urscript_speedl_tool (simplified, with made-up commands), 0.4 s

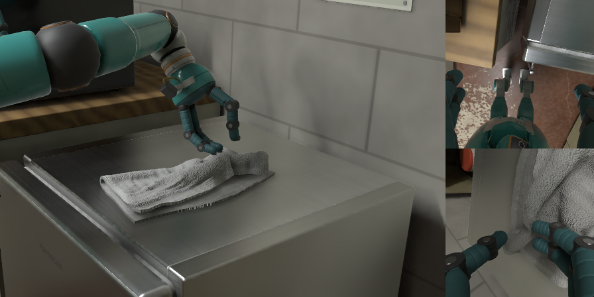R 12 334 979, 53 77 -35, -72 63 30, 29, tips 0 -23 145, 12 22 146, -12 23 147. L -420 199 1039, 0 100 0, 74 0 -68, 126, tips 0 75 145, 12 -74 147, -12 -74 147. Camera 1256, 1 34 94, 100 -3 0

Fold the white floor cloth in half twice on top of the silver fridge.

right: speedl(in_tool([0.013, -0.008, -0.057, -0.43, -0.38, -0.92]), a=5)
right: rq_move(100)
right: set_thumb([0.000, -0.066, 0.000])
right: set_index([0.000, 0.065, 0.001])
right: set_middle([0.000, 0.063, -0.001])
left: speedl(in_tool([0.000, 0.000, 0.000, 0.00, 0.00, 0.00]), a=5)
left: rq_move(0)
left: set_thumb([0.000, 0.000, 0.000])
left: set_index([0.000, 0.000, 0.000])
left: set_middle([0.000, 0.000, 0.000])
